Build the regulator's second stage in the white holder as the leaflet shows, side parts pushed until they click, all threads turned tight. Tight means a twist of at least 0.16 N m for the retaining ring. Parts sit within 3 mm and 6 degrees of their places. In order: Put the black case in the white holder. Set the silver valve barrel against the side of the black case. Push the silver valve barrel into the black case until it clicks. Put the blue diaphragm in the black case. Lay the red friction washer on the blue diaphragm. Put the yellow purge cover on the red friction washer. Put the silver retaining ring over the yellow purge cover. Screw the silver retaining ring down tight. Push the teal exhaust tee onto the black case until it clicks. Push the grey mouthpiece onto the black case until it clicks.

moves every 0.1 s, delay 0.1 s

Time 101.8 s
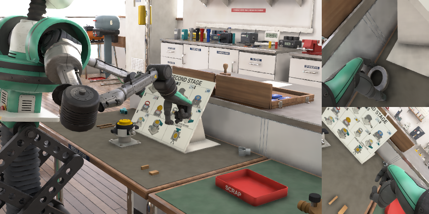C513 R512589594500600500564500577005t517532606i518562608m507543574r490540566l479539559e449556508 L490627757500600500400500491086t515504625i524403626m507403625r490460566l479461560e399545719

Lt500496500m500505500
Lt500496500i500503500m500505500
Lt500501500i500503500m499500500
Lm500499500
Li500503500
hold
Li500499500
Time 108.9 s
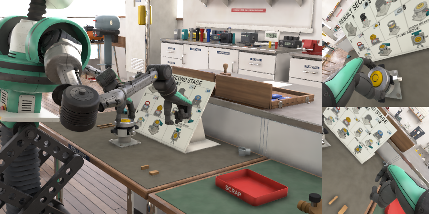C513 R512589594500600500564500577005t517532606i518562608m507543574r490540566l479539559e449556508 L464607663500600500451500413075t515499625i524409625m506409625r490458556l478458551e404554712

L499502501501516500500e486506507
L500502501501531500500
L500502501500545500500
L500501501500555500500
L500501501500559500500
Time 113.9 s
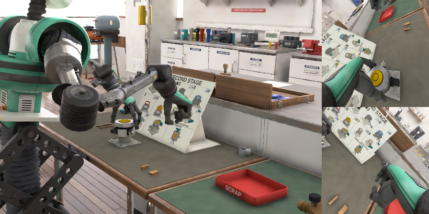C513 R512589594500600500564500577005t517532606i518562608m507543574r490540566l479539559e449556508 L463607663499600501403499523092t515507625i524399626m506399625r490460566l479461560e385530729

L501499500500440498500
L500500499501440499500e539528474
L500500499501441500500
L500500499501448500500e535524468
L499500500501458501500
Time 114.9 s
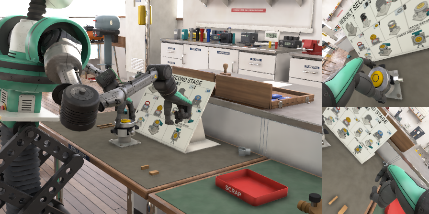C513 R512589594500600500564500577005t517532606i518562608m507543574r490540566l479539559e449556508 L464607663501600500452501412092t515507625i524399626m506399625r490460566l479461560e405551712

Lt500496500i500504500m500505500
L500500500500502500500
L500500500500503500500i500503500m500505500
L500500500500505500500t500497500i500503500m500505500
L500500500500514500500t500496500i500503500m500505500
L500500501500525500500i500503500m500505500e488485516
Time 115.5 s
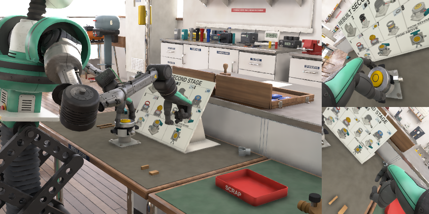C513 R512589594500600500564500577005t517532606i518562608m507543574r490540566l479539559e449556508 L464607663501600500449501414083t515502625i523404626m506405625r490460566l479461560e404551713

L500500501500540501500t500502500i500503500m501500500
L500500501500551501500i500503500e468474530
L500500501500558500500i500503500m500499500
L500500500500559500500i500498500m500501500e463471525
L499500500500559500500t500491501i500502500m500504500r500499499l500500499
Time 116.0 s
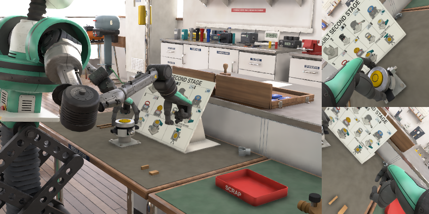C513 R512589594500600500564500577005t517532606i518562608m507543574r490540566l479539559e449556508 L464608663500600501406500467080t515503625i523409626m507407625r490460566l479461560e393541724

L500500500499556501500t500483501i500506500m500508499r500500497l500500497e484466511
L501499500499547500500t500479501i500510500m500510499l501500497e496466505
L501499500499538500500r500500497e508463499
L501499500499532500500t500480500i499511500m500511499r500500497l501499498
L501498500499529500500r500500497l500500498
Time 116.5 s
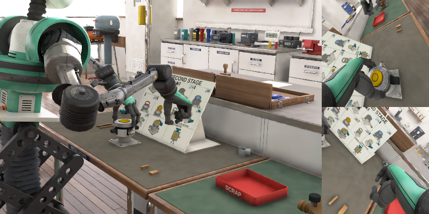C513 R512589594500600500564500577005t517532606i518562608m507543574r490540566l479539559e449556508 L463608663500600501414499551075t515499625i524409625m507409625r490460563l479461557e386525729

L501498501500529500500r500500497l500500498e505501498
L501499500500530500500r500500497l500500498e499525501
L499500500500532501500e497538501
L499500501499534501500r500499498l500499498
L499499501500543500500
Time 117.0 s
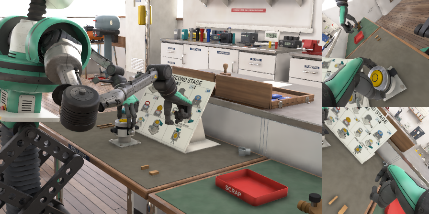C513 R512589594500600500564500577005t517532606i518562608m507543574r490540566l479539559e449556508 L464608663500600501449499586075t515499625i523409625m506410625r491460559l479460553e389528728

L500499500500553500500
L500499500500559500500r499499499l500499499e540512476
L500500500500560501500
L500500501501560500500e544501467
L500500501501559500500r500499499
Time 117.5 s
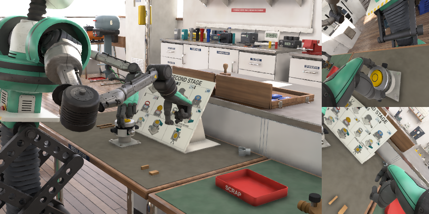C513 R512589594500600500564500577005t517532606i518562608m507543574r490540566l479539559e449556508 L464608663500600500533500594075t515499625i523408625m506409625r490459557l478458552e403537719

L500499501501559500500e537494464
L500499501501557500500e533489466
L500499501502550500500
L500499501502538500500
L501499501501522500500e508494489
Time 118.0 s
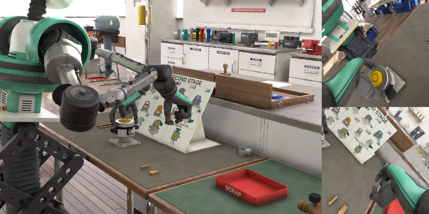C513 R512590594500600500564500577005t517532606i518562608m507543574r490540566l479539559e449556508 L463608663500600499597500526075t515499625i523408625m506409625r490458556l478458551e420534703

hold
hold
hold
L500499501501498499500t501487501i500508501m500508500
L500499501501495499500t500496500i500502500m500502500
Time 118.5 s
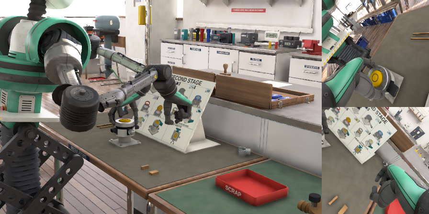C513 R512589594500600500564500577005t517532606i518562608m507543574r490540566l479539559e449556508 L463608663499600500600501507075t514499625i523408625m506409625r490458556l478458551e422533700

L501499501500486499500t500501500i500499500m500499500
L501499500500476499500t500501500i500499500m500499500
L500499501500461499500t501502500i500498500m500499500e484503520
L500500500500449499500t501502500i500498500m500499500
L500500501500441500500t501506500i500493500m500493500r500501502l500501501e468502534
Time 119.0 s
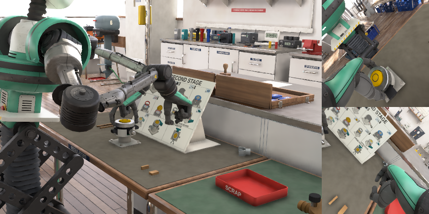C513 R512589594500600500564500577005t517532606i518562608m507543574r490540566l479539559e449556508 L464607663501600501589499545081t514501625i524405625m506406625r490458556l478458551e418534705

L499500500499440500500t500505500i500493500m500492500r500500504
L500499501499440499500t500503500i500497500m500495500r500501503l501502505e458498536
L500500500499440499500m500499500r500501506l500501504
L500500500500440499500m500501500l500501503e457489529
L499500500499441499500r500500504l500500502
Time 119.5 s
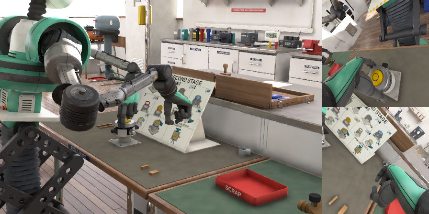C513 R512589594500600500564500577005t517532606i518562608m507543574r490540566l479539559e449556508 L464607663500600501509499600092t514507625i524400625m506399625r490460562l478460556e401534721

L499499499499450499500r500500502e474476515
L499499499499461499500r500500502l501500502
L500499499500467499500e496469502
L500500499500469499500l500500502e501467499
L500499499499471499500e505470496
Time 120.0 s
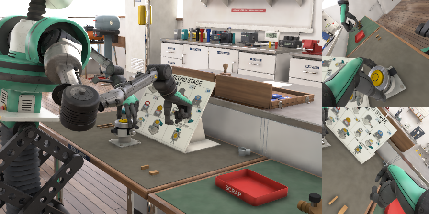C513 R512589594500600500564500577005t517532606i518562608m507543574r490540566l479539559e449556508 L464608663500600502438499579092t514506625i524400625m506399625r490460566l479461558e389523728

L499499499499472500500l500500501
L499500499499473500500
L500500500500472500500
L500501501500463500500
L501500501500450499500e502537498
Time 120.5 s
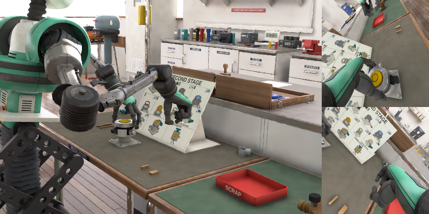C513 R512589594500600500564500577005t517532606i518562608m507543574r490540566l479539559e449556508 L463607663499600501409499541092t514506625i524400625m506399625r490460566l479461560e388521728

L501499501500442498500
L501498500501440498500e530530482
L500500499500440499500
L500500499500440500500e541527470
L499501499500447500500
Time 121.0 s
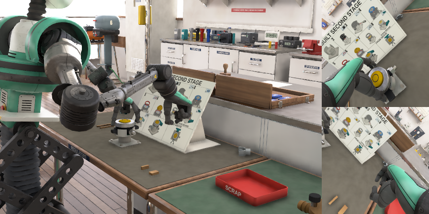C513 R512589594500600500564500577005t517532606i518562608m507543574r490540566l479539559e449556508 L464607663501600499415501447092t514506625i524400625m506399625r490460566l479461560e396538723

L499500499501457501500
L498500499501474501500
L499500500501489501500
hold
hold
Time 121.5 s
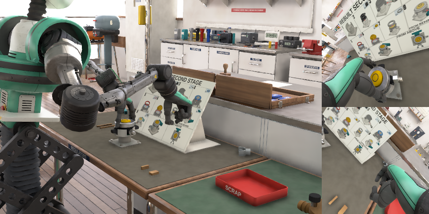C513 R512589594500600500564500577005t517532606i518562608m507543574r490540566l479539559e449556508 L464607663501600501452501412092t514506625i524400625m506399625r490460566l479461560e407547713

hold
Lt501497500i500505500m500505500
L500500499500501500500
L500500500500502500500t500497500i500505500m500505500
L500499500500505500500t500497499i500505500m500505500
L500499500500514500500t500497500i500505500m500505500e494489509
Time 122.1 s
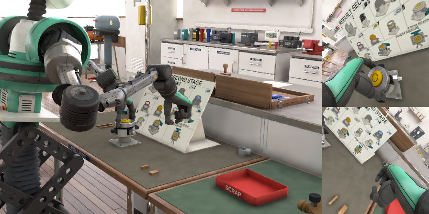C513 R512589594500600500564500577005t517532606i518562608m507543574r490540566l479539559e449556508 L464607663500600501450501413083t515503625i524406625m506405625r490460566l479461560e407547713

L500500500500525500500t500497500i500505500m500505500
L500500501500540500500t499500500i500500501m500505500
L500501501500552501500t500495500i500502500m500502500e467475529
L500501501500558501500t500486501i500506500m500505500r500500497l500500498
L500501500500559501500t500477501i499510500m500508500l501500497e463472525
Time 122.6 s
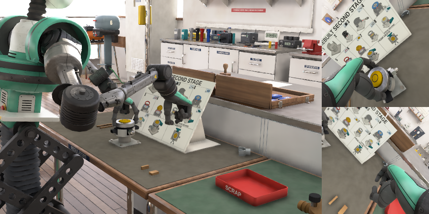C513 R512589594500600500564500577005t517532606i518562608m507543574r490540566l479539559e449556508 L464608663500600501409500458077t516502624i524409626m506409625r490460566l479461560e399539721

L499500500499559500500t499477500i499510500m500509499r500500497e470469518
L500500501499557500500t499477500i499511500m500510499r500500497l501499497
L501500501499546500500r500500497
L501500501499533500500m500511499r500500497l500500498e507469496
L501500501499525500500r500500497l500500498
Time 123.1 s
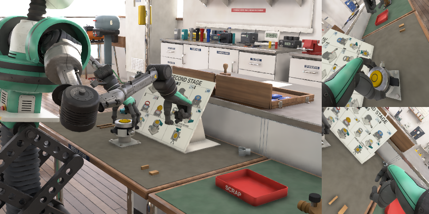C513 R512589594500600500564500577005t517532606i518562608m507543574r490540566l479539559e449556508 L463608663500600501411500545075t516500625i524410625m506409625r490460561l479460555e388524729

L501500501500523500500
L502500501500523500500r500499497l500499498e512483492
L502499501500524500500e502509500
L502500501500526500500e492534507
L501500501500528501500t497478499m500510499r499499499l500499499e491545507
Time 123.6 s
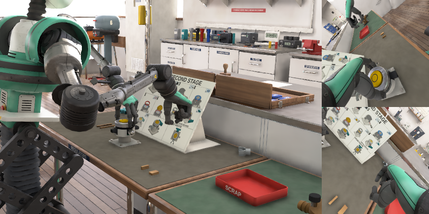C513 R512589594500600500564500577005t517532606i518562608m507543574r490540566l479539559e449556508 L463608663501600501436500577075t517500625i524410625m506410625r490459557l479459552e392515726

L501500502500529501500
L501500501500537501500
L501500501500548501500i499512500r500498499
L501500501499557501500
L501500501499559501500e541512473
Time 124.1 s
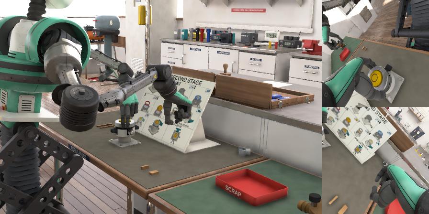C513 R512589594500600500564500577005t517532606i518562608m507543574r490540566l479539559e449556508 L463608663500600501495499600075t517499624i524409625m507409625r490457556l478458551e394532725

L501500500500560501500
L501499500501560500500e544500464
L501499500501560501500
L501499500501559501500e535495463
L501499499501553501500e528491468
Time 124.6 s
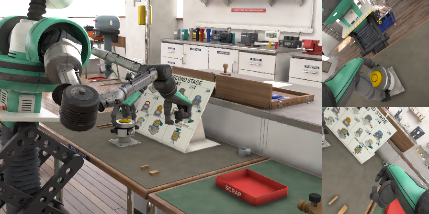C513 R512589594500600500564500577005t517532606i518562608m507543574r490540566l479539559e449556508 L463608663501600500582499557075t515498624i524409625m507408625r490457556l478458551e413535710

L501499499501544500500
L501499499501528500500e512492484
L501499499501513500500
hold
hold
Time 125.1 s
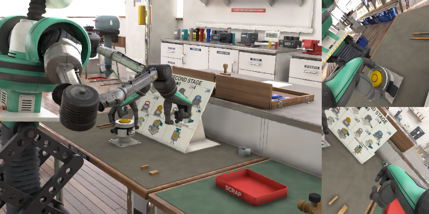C513 R512589594500600500564500577005t517532606i518562608m507543574r490540566l479539559e449556508 L463608663501600501600499507075t515498624i524409625m507408625r490457556l478458551e422532700

L501499500500499500500t500487501i499508501m500508500
L501498500500496500500t500497500i500502500m500502500
L500498500500487500500t500501500i500499500m500499500
L500498500500476500500t500501500i500499500m500499500
L500499500500461500500t500502500i500499500m500499500e485503520
L500500500500449499500t500502500i500498500m500498500
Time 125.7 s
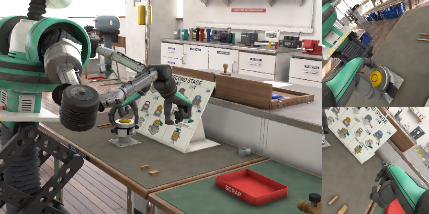C513 R512589594500600500564500577005t517532606i518562608m507543574r490540566l479539559e449556508 L464608663500600501597500523079t514500624i525407625m507406625r490457556l478458551e420533702

L500500501500442499500t501506500i499493500m500494500r500501502l500501501e469501535
L500499500499440499500t501506500i499492500m500493500r500504504l500500503
L500499500499440500500i499495500m500496500r500501505l500501504e459496535
L500499500499440500500t500501500i500500501r500501503
L500499500499440499500i500502500r500499504l501503504e458488528
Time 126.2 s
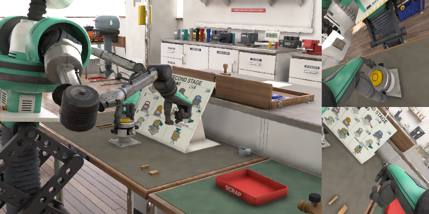C513 R512589594500600500564500577005t517532606i518562608m507543574r490540566l479539559e449556508 L464608663500600501538499593094t515507624i524398625m507399625r490459560l478459554e405533718

L499499499499442499500i500502500l501502503
L499499499499452499500r500499503l501501503e477475513
L500500499499463499500r500500502
L501500499500469499500e500466499
L500500499500471499500r500501501l500500501
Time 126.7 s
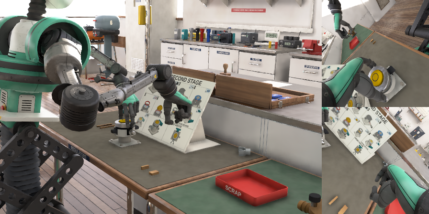C513 R512589594500600500564500577005t517532606i518562608m507543574r490540566l479539559e449556508 L464608663500600501453499588092t515507624i524400625m507399625r490458564l479461559e391524727

L499499499500473500500r500501501e507469493
L498499499499475500500e499492499
L499500499499476500500
L500500501500476500500
L501500501500474500500
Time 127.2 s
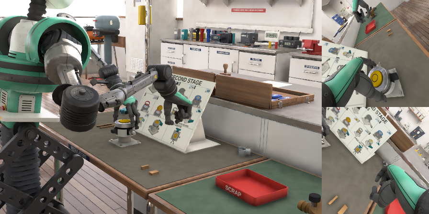C513 R512590594500600500564500577005t517532606i518562608m507543574r490540566l479539559e449556508 L463608663500600500419500559092t515507624i524400625m507399625r490460566l479461560e391515726

L500500501501463500500
L500500501500451499500e502537498
L501499500500442498500
L501499499500440498500e531530482
L500500499500440499500
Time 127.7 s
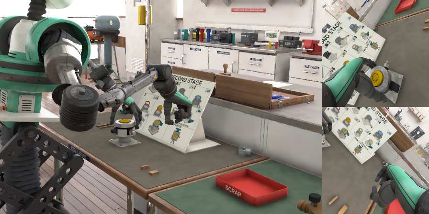C513 R512589594500600500564500577005t517532606i518562608m507543574r490540566l479539559e449556508 L464608663500600500400500494092t515507624i524400625m507399625r490460566l479461560e390531727

L500500499501441500500e540527470
L499500499501449501500
L499500499501459501500
L499501499501475501500
hold
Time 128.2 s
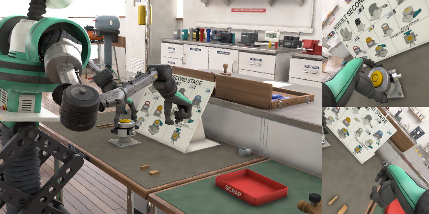C513 R512589594500600500564500577005t517532606i518562608m507543574r490540566l479539559e449556508 L464607663501600500444501417092t515507624i524400625m507399625r490460566l479461560e406544715

hold
L499500500500500500500
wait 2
L500500500500501500500t500494500i500505500m500505500
hold
L500499500500502500500t500495500i500505500m500505500
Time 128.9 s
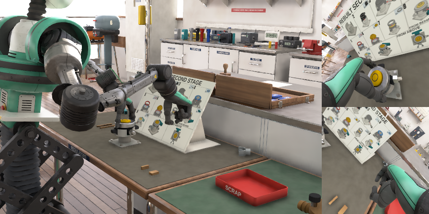C513 R512589594500600500564500577005t517532606i518562608m507543574r490540566l479539559e449556508 L464608663500600501452501412090t515505624i524401625m507400625r490460566l479461560e407546713

L500499500500505500500t500495500i500505500m500505500e499494504
L500500501500514500500t500494500i500505500m500505500e494489509
L500500501500526500500t500499500i500501500m500505500
L500500501500540500500t500495500i500502500m500501500
L500501501500551501500t500486501i500505501m500504500r500500498l500499498e468475528
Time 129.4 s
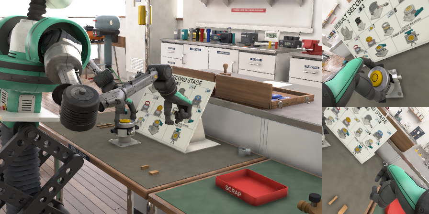C513 R512589594500600500564500577005t517532606i518562608m507543574r490540566l479539559e449556508 L464608663500600501436501423078t515501624i524408625m507408625r490460566l479461560e405543716

L500501501500558501500t500478501i500509501m500508500r500500497l501500497
L501500501500560500500t500476500i499510501m500509500r500500497l501500497e464471524
L501501501500560500500t500476499i499511500m500509499r500500497l501499497
L501501501499557501500r500500497l501500498e485464509
L501500501499545500500t499477499r500500497l500500498
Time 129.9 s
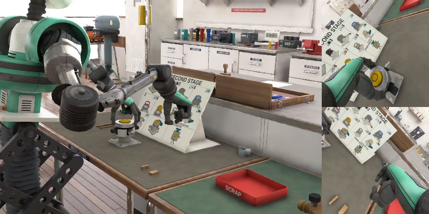C513 R512589594500600500564500577005t517532606i518562608m507543574r490540566l479539559e449556508 L463608663500600501400500507075t516499624i524409626m507409625r490460562l479461556e389530728

L501500501499532500500m500510500r500500497l500500498
L501500500500525500500e513469492
L501500500500523500500r500499498l500499498e516469489
L502500501500522500500e512484492
L502500501500523501500e501510501
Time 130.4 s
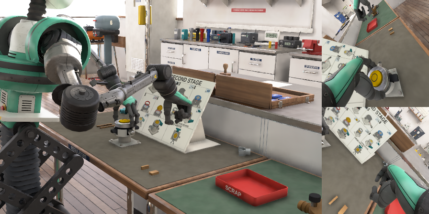C513 R512589594500600500564500577005t517532606i518562608m507543574r490540566l479539559e449556508 L463608663500600501421500562075t515499624i524409625m507408625r490460558l479460553e392514726

L502500501500526501500r499499499l500499499e493534507
L501500501500528501500e491543507
L501500501499528500500e495542503
L501501501500534501500r500499499
L501500502500546501500
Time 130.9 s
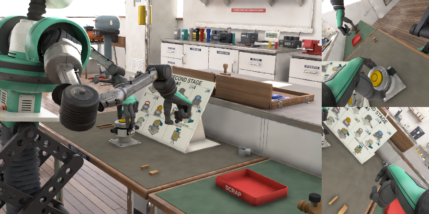C513 R512589594500600500564500577005t517532606i518562608m507543574r490540566l479539559e449556508 L463608663501600501455499589075t516499624i524409625m507409625r490458557l478459552e390526727

L501500501500555501500
L501500501500559501500e540514473
L500500500500560501500
L500500500500560501500t498479500i499513501m500511499r500499499e544501465
L501500500501559501500
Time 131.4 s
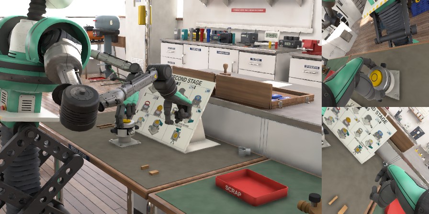C513 R512589594500600500564500577005t517532606i518562608m507543574r490540566l479539559e449556508 L463608663501600500541499591075t516497624i524407625m507407625r490458556l478459551e405536718

L501500500501559501500e536495463
L501500500501555501500
L500500499501547500500e522489473
L500500499501532500500
L500500500501516500500
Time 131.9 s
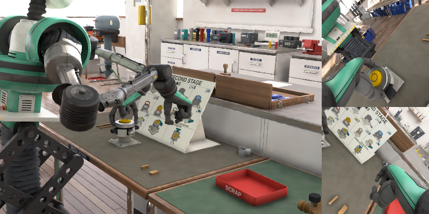C513 R512589594500600500564500577005t517532606i518562608m507543574r490540566l479539559e449556508 L464608663501600500598499521075t514498625i524408625m507407625r490457556l478459551e420534702

L500500500
hold
Lt502478499i499512500
Lt501484500i499509500m500508499
L500499500500499500500t500495500i500503500m500503500
L500499500500496500500t500501500i500499500m500499500
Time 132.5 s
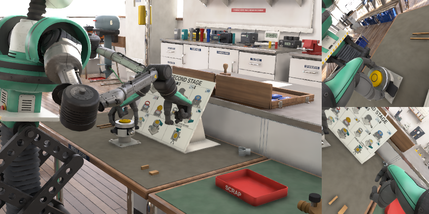C513 R512589594500600500564500577005t517532606i518562608m507543574r490540566l479539559e449556508 L464608664500600501600500507076t514498624i524408625m507407625r490457556l478459551e422533700

L500499500500487500500t500501500i500499500m500499500
L500498501500476500500t500501500i500498500m500498500e492501512
L500499501500461499500t500502500i500498500m500498500
L500499501500449499500t500505500i500495500m500494500r500501501l500501501e476502529
L500500501499442499500t501506500i500495500m500494500r500501502l500501504
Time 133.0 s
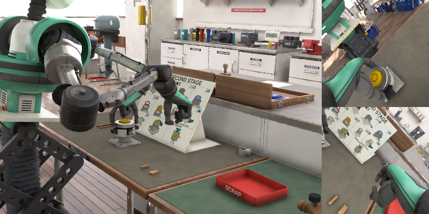C513 R512590594500600500564500577005t517532606i518562608m507543574r490540566l479539559e449556508 L464608663501600501589499546082t513501624i524404625m507404625r490457556l478459551e419533705

L500499500499440499500m500496500r500502506l500501503e463500536
L499500500499440500500i499499500r500501504l501501506
L500499500499441500500m499501500r500501507e457493532
L500500500499441499500l501501504
L500500499499442499500r500501503e463482522
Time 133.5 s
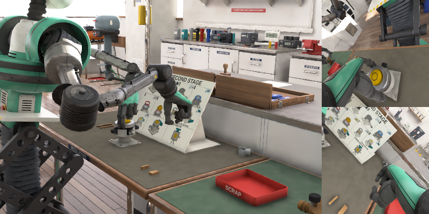C513 R512589594500600500564500577005t517532606i518562608m507543574r490540566l479539559e449556508 L464608664500600501508499600092t514507624i524400625m506399625r490459563l479461558e401533721

L499499499499451499500r500500502e475476515
L500499499500462499500r500500501
L500500499500469499500e497469501
L501499499500471499500
L500499499500473499500e510461491
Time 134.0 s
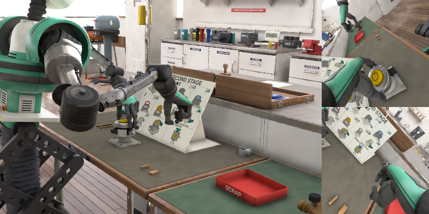C513 R512589594500600500564500577005t517532606i518562608m507543574r490540566l479539559e449556508 L464608663500600501439499579092t514507624i523400625m506400625r490460566l479461559e390522727

L498500499499476500500
L499500499499478500500
L500500500500477500500
L500500501500476500500
L500500501500467500500e492531505
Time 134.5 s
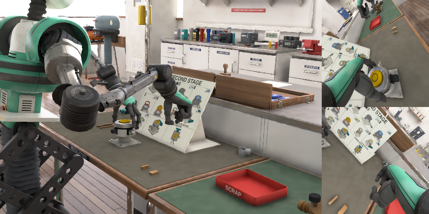C513 R512589594500600500564500577005t517532606i518562608m507543574r490540566l479539559e449556508 L463608663500600501413499549092t514507624i523400625m506400625r490460566l479461559e390517727

L500500501500454499500
L501499500500444499500e514535492
L501499500500440499500
L501499499501440499500e539528476
L499501499501440500500
